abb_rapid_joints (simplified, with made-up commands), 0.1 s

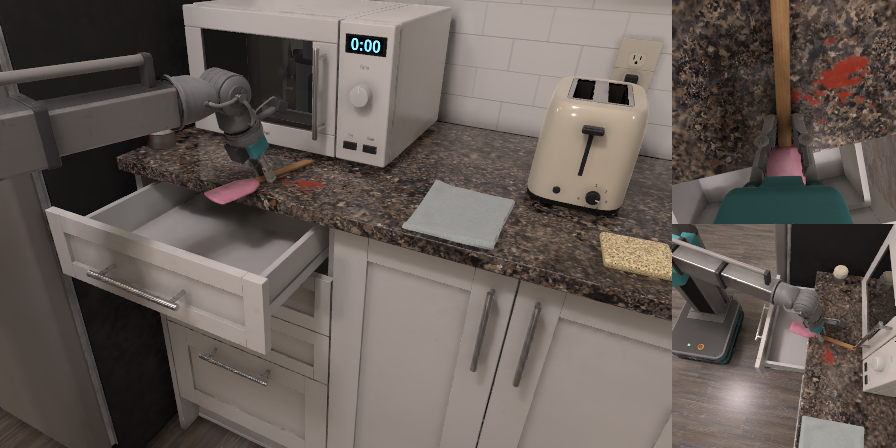R joints -75 168 163 1 -64 -4, 278 867 928, 9 43 -90, 98 -20 0, 15. Torso joints 604. Camera 785 131 1318, -37 79 -49, 89 45 3
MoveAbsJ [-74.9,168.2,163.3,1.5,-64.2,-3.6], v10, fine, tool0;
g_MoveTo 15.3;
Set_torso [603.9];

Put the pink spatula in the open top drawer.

MoveAbsJ [-74.9,168.3,163.6,1.5,-64.3,-3.7], v150, fine, tool0;
g_MoveTo 0.3;
Set_torso [624.5];
